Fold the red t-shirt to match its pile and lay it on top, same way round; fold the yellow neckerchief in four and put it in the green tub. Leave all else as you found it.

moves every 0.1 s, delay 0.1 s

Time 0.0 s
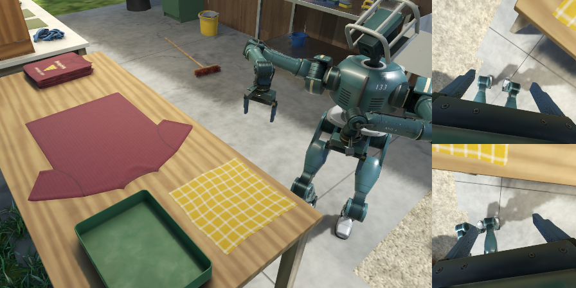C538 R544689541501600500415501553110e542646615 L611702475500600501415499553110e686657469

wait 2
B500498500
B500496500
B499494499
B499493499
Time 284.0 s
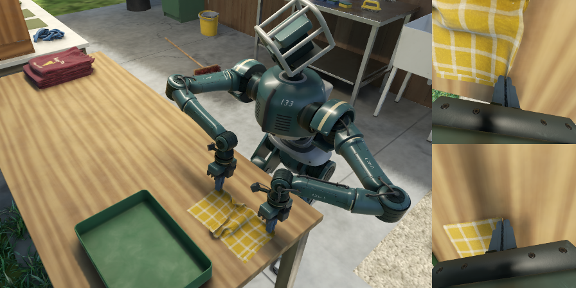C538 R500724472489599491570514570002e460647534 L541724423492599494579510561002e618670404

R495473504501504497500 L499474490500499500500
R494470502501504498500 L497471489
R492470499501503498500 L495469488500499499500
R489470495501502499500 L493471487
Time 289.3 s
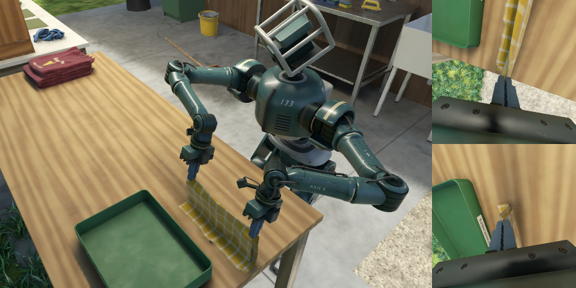C538 R477701460475595480574532559002e460637539 L524701401475595480574532559002e613657403

R514518511495500506500 L514518511495500506500
R514517511495500506500 L514518511495500506500
R513517511495500506500e501500497 L514518511495500506500
R514518511495500506500 L514517512495500506500
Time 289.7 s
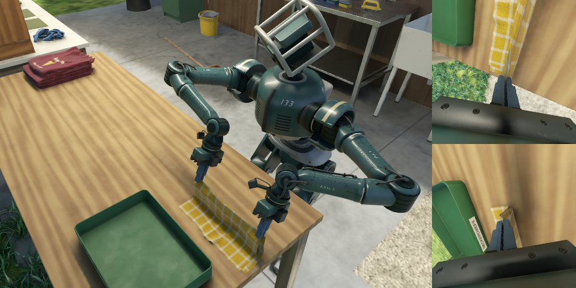C538 R483709465467591474571542556002e460638539 L530709406467590473571543556002e623660405

R514517511495500506500 L514517512495500506500
R514517512495500506500 L514517512495500506500
R515517512496500506500 L514517512495500505500
R516517512496500505500 L515517512496500504500
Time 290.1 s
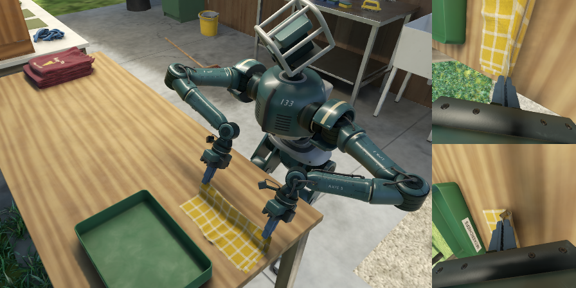C538 R489716470459585467567552553002e461641535 L536716411459585467566553553002e631662408

R515516512496500504500 L515516512497500504500
R513515511497500504500 L513514512497500504500
R511512510498500503500 L510511508498500503500
R507507506499500502500 L505506504
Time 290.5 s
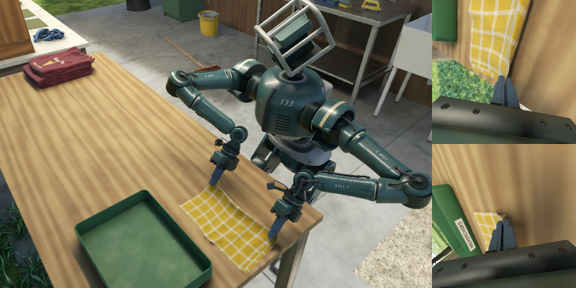C538 R495723474454581463563559550002e463645530 L542722416454581463563559550002e637663411

hold
L500500500
hold
hold
R500500500
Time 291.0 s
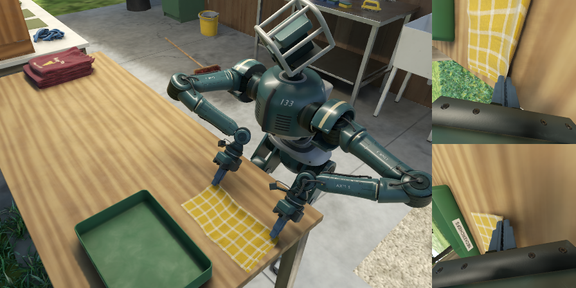C538 R497724475453580463563560550002e463646529 L542723416453580463563560550002e637663411

R500500500499500500514 L500500500499500500514
hold
hold
hold
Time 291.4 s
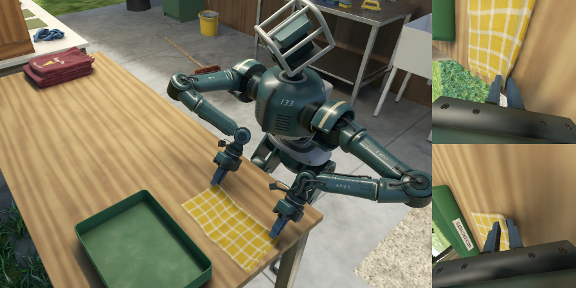C538 R497724475453580462563560549016e463646529 L542723416453580462563560550016e637663411

R500500500501500500500 L500500500501500500500
R501499501502500498500 L501498501502500498500
R502497501503500496503 L503496502503500496503
R503494502505500494500 L504495504505500494500
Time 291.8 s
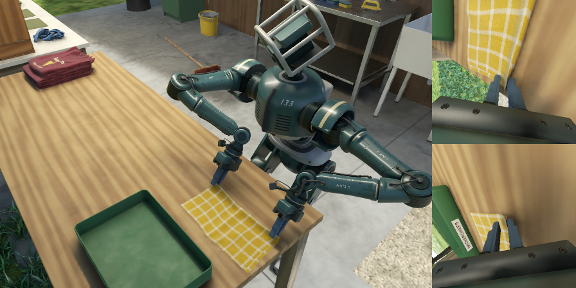C538 R497723476455582464564557551016e463646530 L543723417456582464564557551019e637663411

R504492503507500492506 L505493504506500493503
R503490502508500490500 L504490504508500491500
R502488501509500489505e495491513 L503487503509500489505
R501485500510500489500e496489512 L501485503509500488500
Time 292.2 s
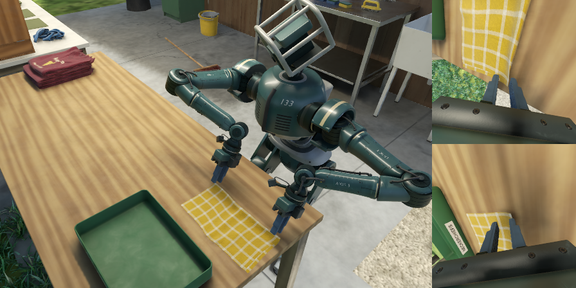C538 R498719477467591474571542556027e461643535 L545719418467590473571543556027e634662409

R501483499510500488505e497491511 L500484502510500488505
R501484498509500488500 L498484502510500488500e479493490
R501486497509501489504 L497486502509501489504e478492491
R503491497506503490500 L495491502508503491500e480494492
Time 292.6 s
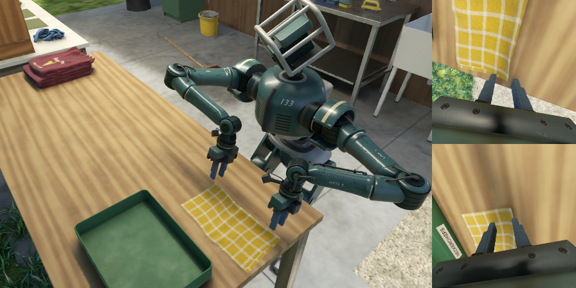C538 R499712476483598486577522560036e460639538 L544712419483598486577522560036e626659406

R505496497503506492504 L494495501507506492504
R506499496500510494500 L490497499504510495500
R507499495498512495504 L486498498502513497503
R509499495496513496500 L482499497502514498500
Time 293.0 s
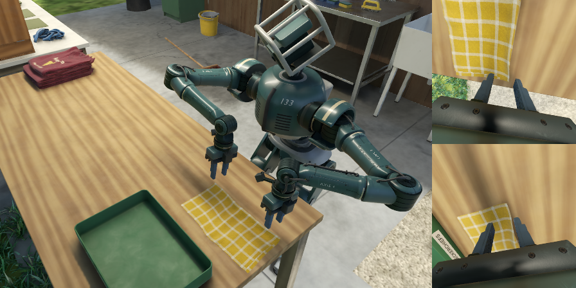C538 R501711474492599489586513550044e460641538 L540710419490599494586511550043e619658404

R509499494496514496503 L479499496503515498504
R511500493496514496500 L476499495503515498500
R512500492496514496504 L475500495502514498504
R513499492496514496500 L474500495502514498500
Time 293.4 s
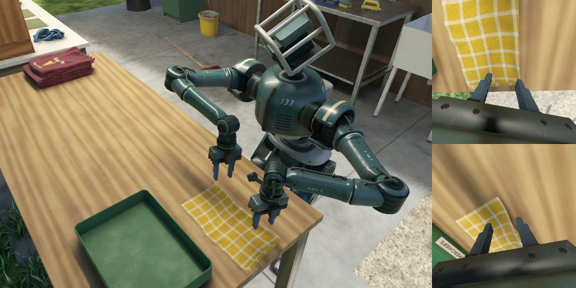C538 R506711471494599485595510531051e461642536 L530710418493600500595507531051e608659402

R513499492496514496504e502500496 L474499495502514498504e472497498
R513500491496514496500 L473499495502514498500
R513500491496514496504 L474499496502514499503
R512499490496513497500 L476499497502514499500
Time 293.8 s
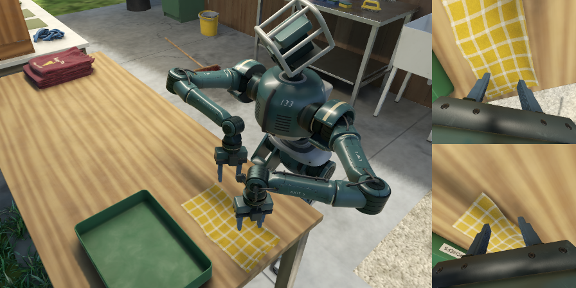C538 R511710467496598481599506510059e462642532 L519710416496600505599503511058e596658402

R511499491496514496503 L478500498502515498504
R510500491496514496500 L481500499502515498500
R509500490497514497500 L483500501502514498500
R508501489498514498500 L485500501501514499500
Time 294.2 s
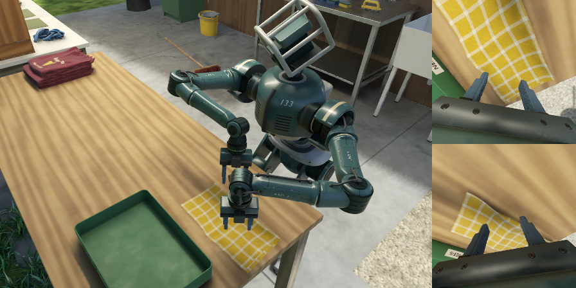C538 R515710463497597476599501490062e464643529 L511709416501600508599500490062e585658403

R506501489499515499500 L486501502500515500500
R505502490499515500500 L488502502500515500500
R504503489499515500500 L488503502500515500500
R503504488500514500500 L488504502500515500500
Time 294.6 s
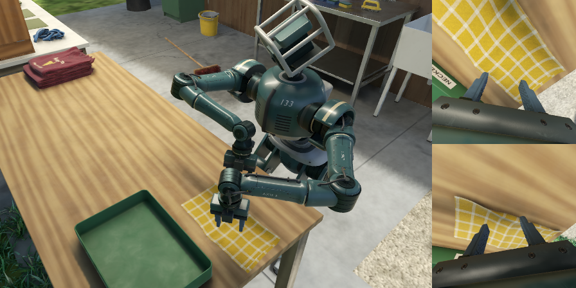C538 R518711459492597476595500468062e468643523 L505710417503600508595500468062e579659404

R502505487500515500500 L487505502500515500500e486499504
R502505486500515500500 L488506502500514500500e487499504
R501505486500515500500 L489506503500514500500e488500504
R501506486500515500500 L490507504500515500500
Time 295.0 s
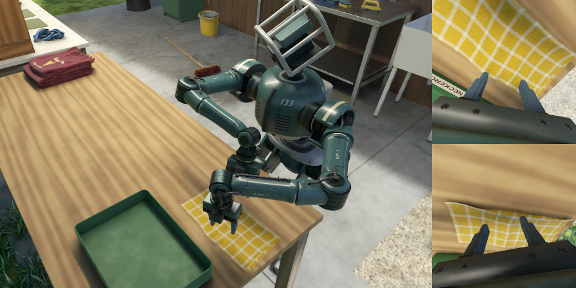C538 R518713453487597480586500449062e473644517 L500713418505600507586500449062e573659406

R500507485499515500500 L490506504500515500500
R500508484499515500500 L491507504500515500500
R499508484499514500500 L492508504500515500500
R498507486500513500500 L493508504500513500500
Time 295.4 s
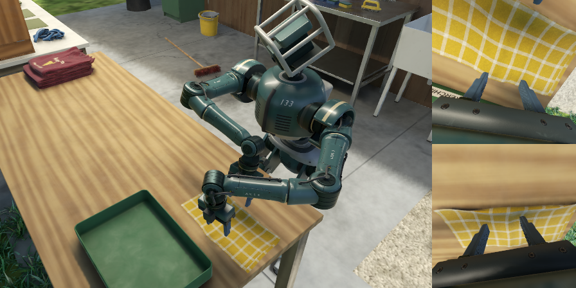C538 R518716446483597482573500431062e478647511 L497716420506600506572500431062e568660408

R498506488500511500500 L494507504500511500500
R499504491500508500500 L496505503500508500500
R500503493499506500500 L498503502500506500500
hold
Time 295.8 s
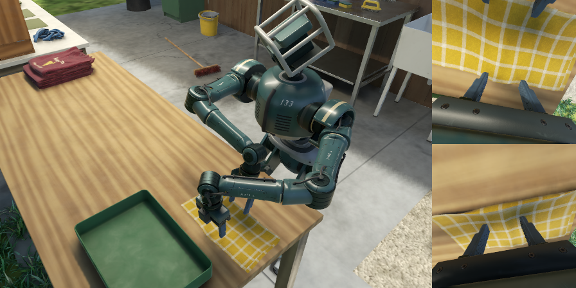C538 R518718442481597485563500422062e482648508 L495718421507600505563500422062e566661409

R500501499
L500500501
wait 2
R500501500 L500502500
R500503500 L500503501500500501500
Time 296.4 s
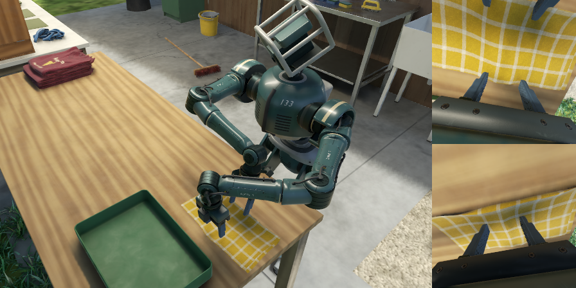C538 R518719442481597484562500422062e482649508 L495718421507600505562500422062e566662410

R500505500 L500505502
R500506500501500500500 L500507502
R500508500 L499509503
R501509500 L499510504501500501500
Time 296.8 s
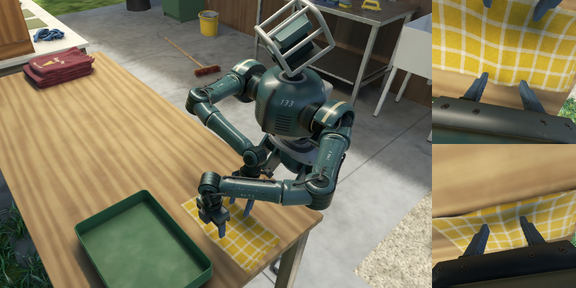C538 R518721442481597485562500422062e482650507 L495720422506600505562500422062e566663409

R501508500 L500509504
R501507500 L500507502
R500505500 L499505502
R500504500 L500504502
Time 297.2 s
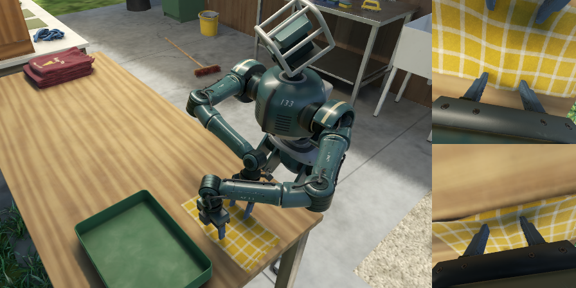C538 R518724442481597485562500422062e482652507 L494724423505600506562501422062e566665410

L500502501
hold
hold
hold
R500501500 L500501500501500500500
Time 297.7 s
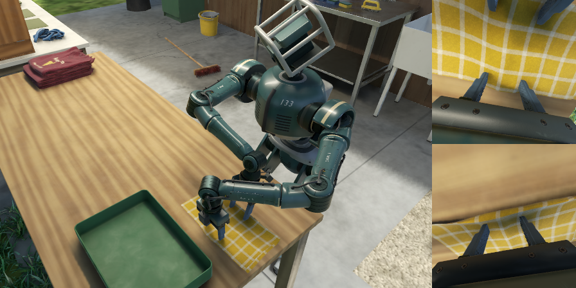C538 R518725442481597485562500422062e482652507 L494725424505600506562501422062e566665410

R500503500 L501503500
R500504500 L501505500
R500504500 L501505500
R500504500 L500504500
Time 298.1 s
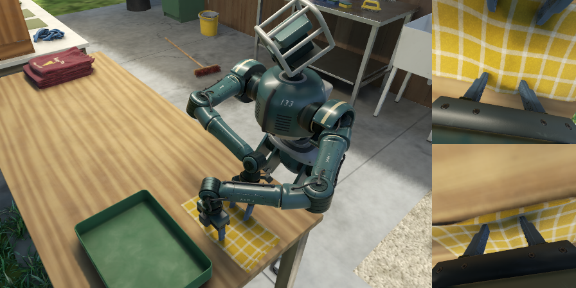C538 R518726442481597485562500422062e482653507 L495726424506600507562502422062e566666410

R500503500 L500503500
R500503499 L500504500
R499503499
R499504499 L500504500
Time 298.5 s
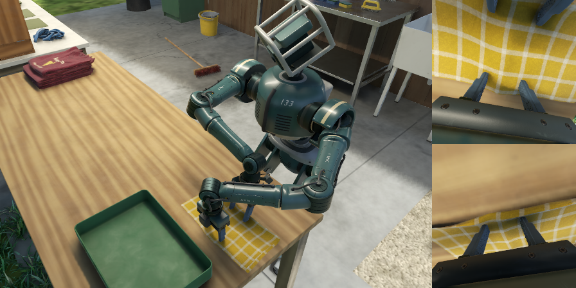C538 R518727442481597485562500422062e483653507 L495727424505600506562502422062e566666410

R499503500
hold
R499503500500500500500
hold
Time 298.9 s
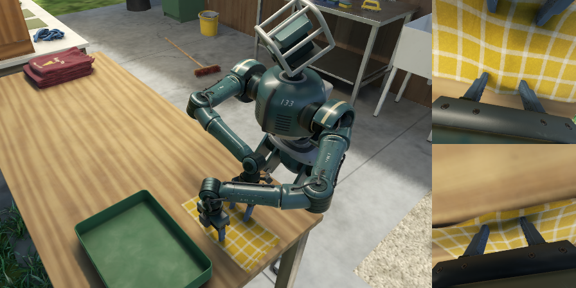C538 R518727442481597484562500422062e482653507 L495727424506600506562501422062e566666410

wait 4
R499504500
L500505500
hold
hold
hold
L500504500
hold
hold
hold
L500505500500500499500
hold
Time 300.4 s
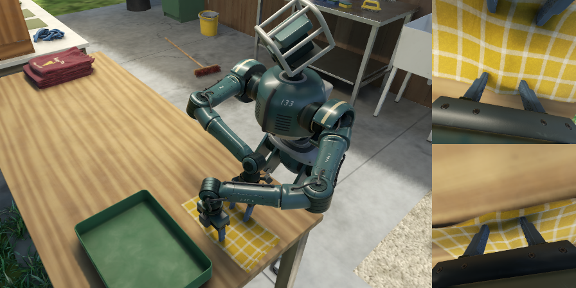C538 R518727442481597484562500422062e482653507 L495727424506600506562501422062e566666410

hold
hold
R499504500501500500500
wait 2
R499504500501500500493 L501504499500500499493
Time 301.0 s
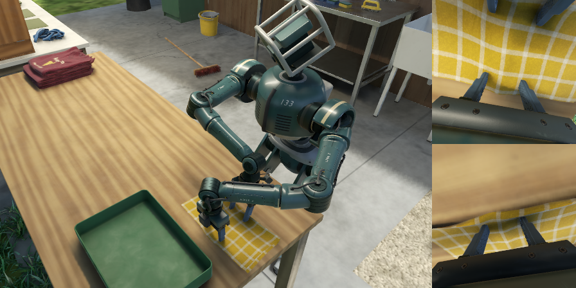C538 R518727442481597485563500422062e482653507 L495727424506600506562501422062e566666410

hold
L500505499
hold
R499504500500500501494 L501505500500500500494
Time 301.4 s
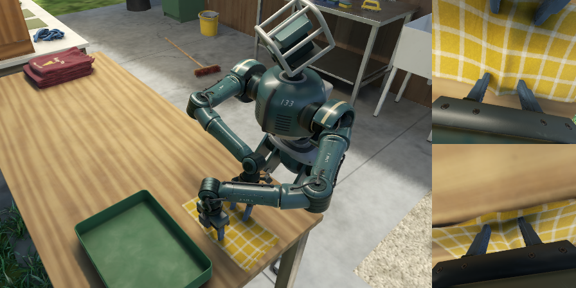C538 R518727442482597485563500422055e482653507 L495727424506600506562501422055e566666410

hold
hold
hold
R499505500501500500494 L501505500500500499494
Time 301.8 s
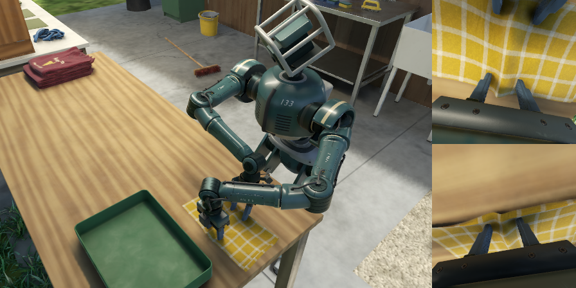C538 R518727442481597484563500422049e482653507 L495727424505600506562501422049e566666410

hold
R499504501
hold
R499504501501500500494 L501505499501500499494
hold
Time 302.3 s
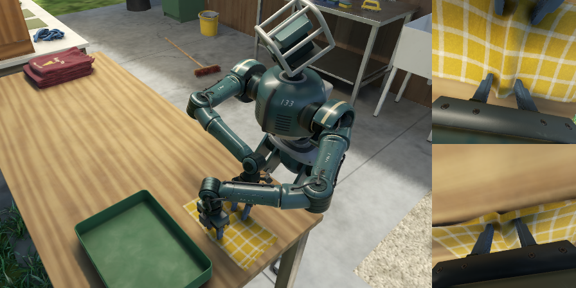C538 R518727442481597484563500422039e482653507 L495727424506600506562501422039e566666410

hold
R499505500
R499505500501500500494 L501505500500500499494
R499504500
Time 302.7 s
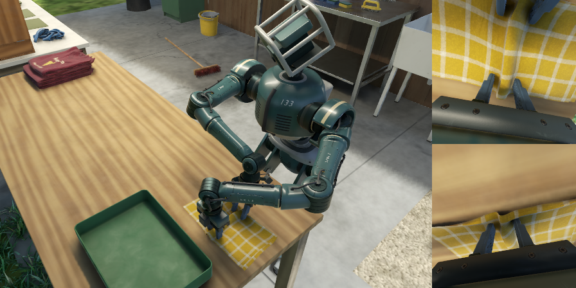C538 R518727442481597485563500422032e482653507 L495727424506600506562501422032e566666410

hold
hold
R499504501500500500493 L501505499500500499494
hold
hold
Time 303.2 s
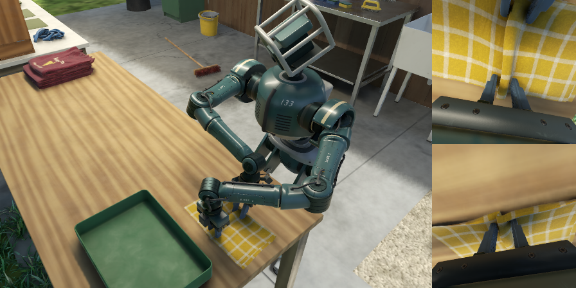C538 R518727442482597484563499422025e482653507 L495727424506600506562501422026e566666410

hold
R499505500501500501494 L501505499500500500493
hold
R500504500 L501505499500500499500
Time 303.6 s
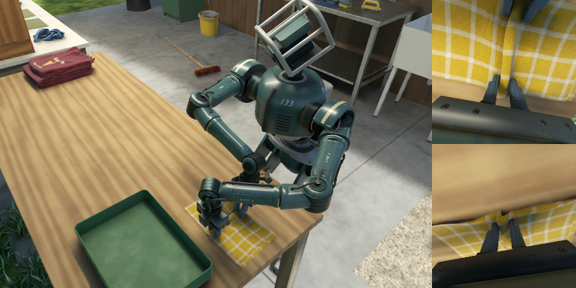C538 R518727442481597485563500422019e483653507 L495727424505600506562501422019e566666410

hold
R499504500500500500494 L501505500500500499494
hold
R499504501
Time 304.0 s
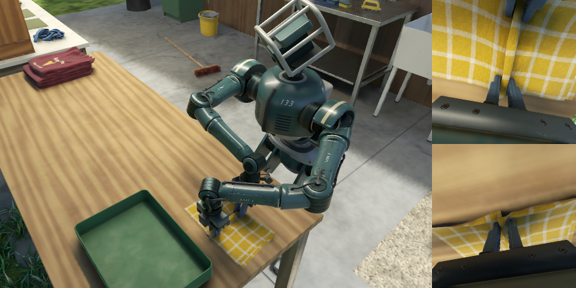C538 R518727442481597484563500422014e482653507 L495727424506600506562501422015e566666410

hold
R499505500501500500493 L501505499500500499493
R499505500501500499493 L501505499500500499493
R500504501501500499495 L501505500500500499494
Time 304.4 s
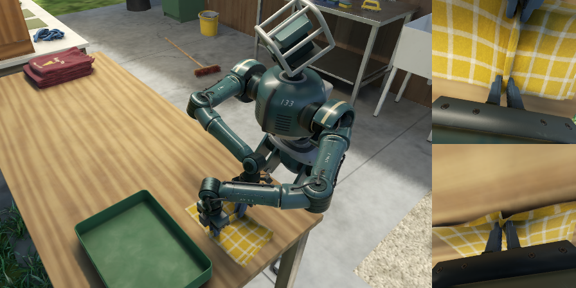C538 R518727442481597485563500422010e482653507 L495727424506600506562501422012e566666410

R500504501501501500495 L501505500500500499494
L500505500500500499494
R499505501
hold
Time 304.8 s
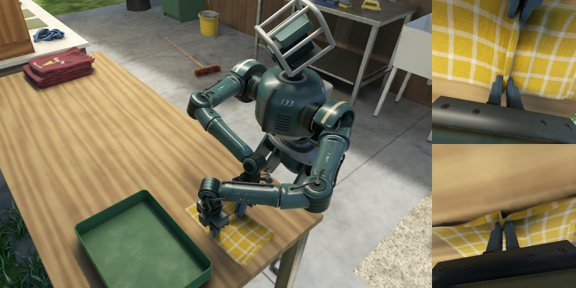C538 R518727442481597485562500422007e483653507 L495727424507600506562500422010e565666410

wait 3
R499501501 L501501500
R499497501 L501497499
R500490501 L500490499
R501483501500499499500 L500482499
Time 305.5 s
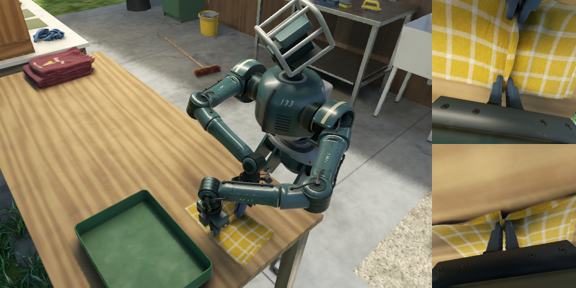C538 R517726442481597485562501421006e482652507 L495726424507600506562500422009e566666410

R500478501 L500477499
R500475500 L500476499
R501475500 L499474500
R501474500 L500474500
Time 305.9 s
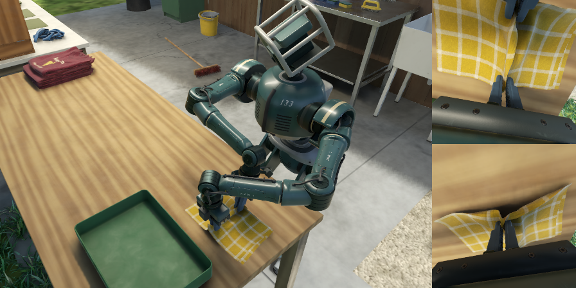C538 R517717442482597485563500422006e482647508 L495717424507600506562500422009e566662409

R500474500 L499473500
R500474500 L499474500
R500475500 L500474500e498485501
R500475501 L500474500e499484501
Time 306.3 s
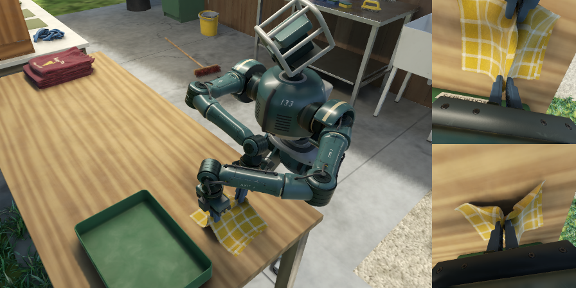C538 R517706442482597485563500422006e482642509 L495706424507600506562500422009e566656410

R500475501 L499473500
R500474501 L499474500
R500475501 L499474500
R500475501 L499474500
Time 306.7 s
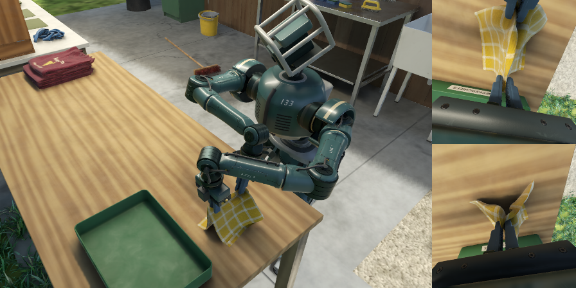C538 R517695442482597485563500422006e482636511 L495695424507600506562500422009e565651410

R500477501 L498477501
R499480501 L499480501e500485503
R499485501 L499485501e500484503
R500489501 L499489500e500487503
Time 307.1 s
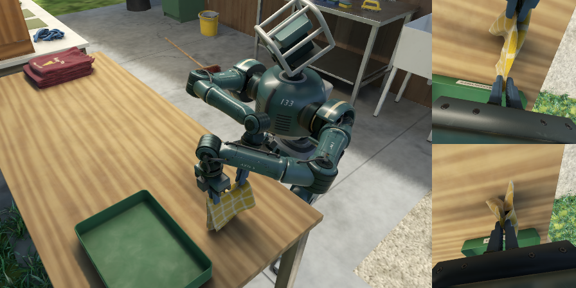C538 R517686442482597485563500422006e483633512 L495685424507600506562500422009e564645412

L499494500e499493502
hold
R500500500
hold
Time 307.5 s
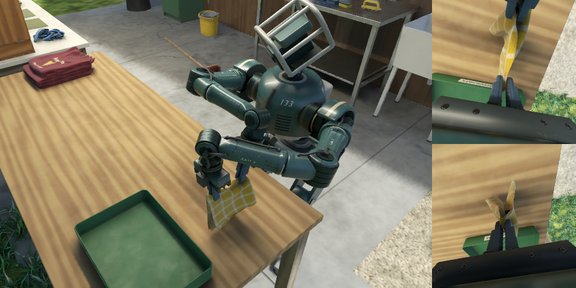C538 R517684442482597485563500422006e483632512 L494683424507600506562500422009e564643412

hold
hold
hold
hold
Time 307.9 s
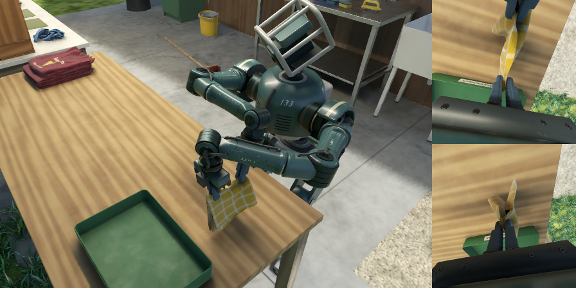C538 R517684442481597485563500422006e483632512 L494683424507600506562500422009e564644412

hold
hold
hold
hold
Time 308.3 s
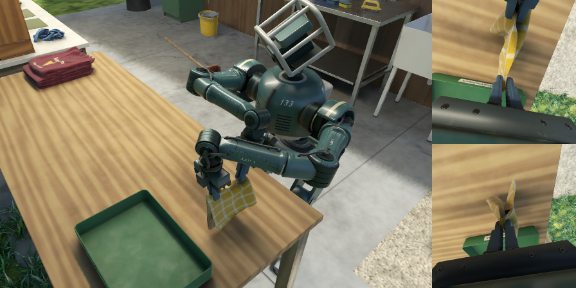C538 R517684442482597485563500422006e483632512 L494683424507600506562500422009e564644412

hold
hold
hold
hold
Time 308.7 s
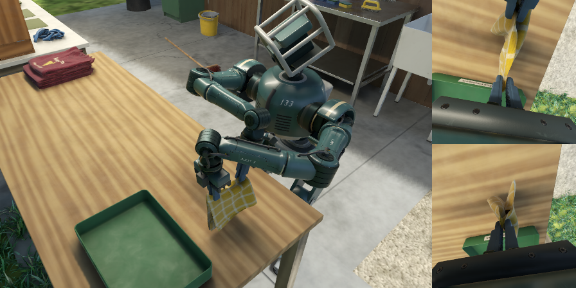C538 R517684442482597485563500422006e483632512 L494683424507600506562500422009e564644412

hold
hold
hold
hold
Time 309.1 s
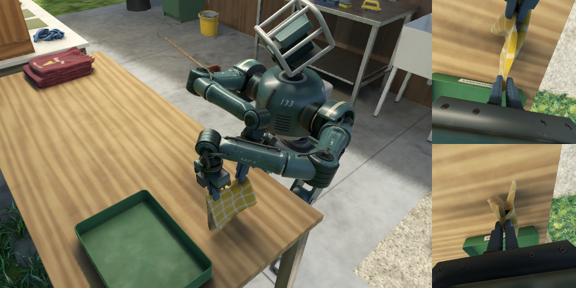C538 R517684442482597485563500422006e483632512 L494683424507600506562500422009e564644412

hold
hold
hold
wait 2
R498497502501499500500 L499497500500498501500
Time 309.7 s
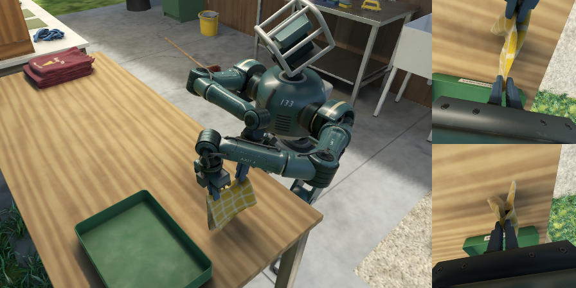C538 R517684442482597485563500422006e483632512 L494683424507600506562500422009e564644412

R496493504501496501500 L498493500501496501500
R492488506501494501500 L496488500501494501500
R490485508501491501500 L495485501501491501500
R487482509501489501500 L494482501501489501500
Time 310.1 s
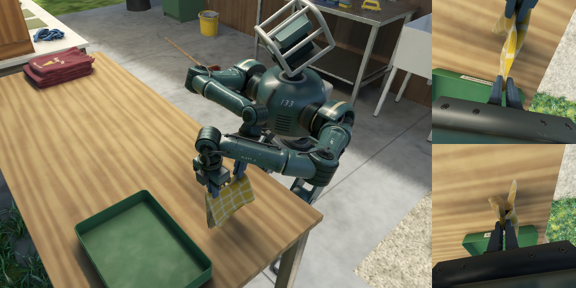C538 R513679445481597485569502428006e481630515 L493679424505600508569502427009e563642413

R486481509501488501500 L493481501501488502500
R484482510502488501500 L493482501501487502500
R484485510502487502500 L493484501501487502500
R484488509502487502500 L493488501501487502500
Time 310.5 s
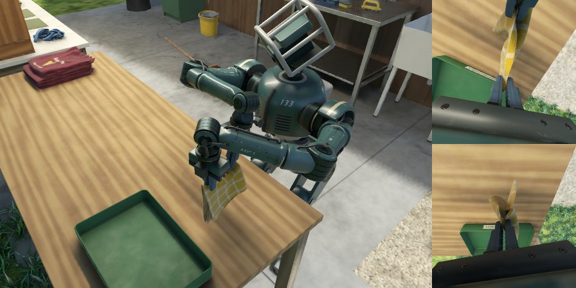C538 R507672448482597483581504441006e476628521 L490672425501599510581505441009e562639415

R484490508502487502500 L493490500501487502500
R483493508502488503500 L493492501501487503500e501495501
R482494508501488503500 L493494501500487503500e502494501
R482494508501487503500 L493495501500487503500
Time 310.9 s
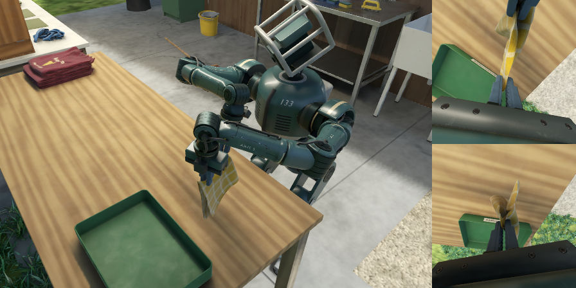C538 R500668452482596481590508457006e472627526 L488668426496599511590509457009e562637415

R481495508502487503500 L493495501501487504500
R481496507502487504500 L493495500501487504500
R481496507502488504500 L494495500500487504500
R480497506502488504500 L494496500500487504500
